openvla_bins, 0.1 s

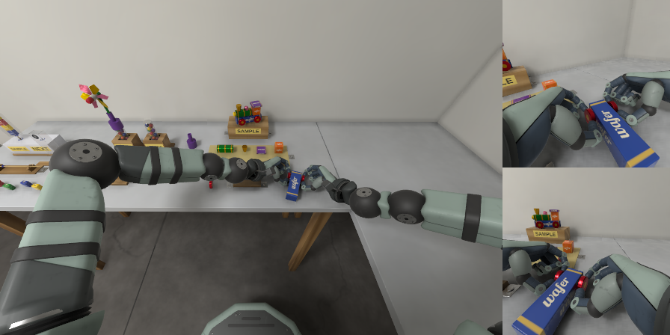R 164 39 593, -70 22 68, 30 -77 57, 13, tips 14 21 91, 14 56 92, 5 38 54, -8 36 48. L 124 31 602, 74 57 36, -30 76 -58, 13, tips 14 -21 91, 14 -55 92, 6 -37 54, -8 -35 48. Base. Head 0 47. Camera 473, 0 -68 -73

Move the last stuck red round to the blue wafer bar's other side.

128 128 128 128 128 128 0 128 128 128 128 128 128 128 128 128 128 128 128 128 128 128 128 128 128 0 128 128 128 128 128 128 128 128 128 128 128 128 128 128 128 128 128
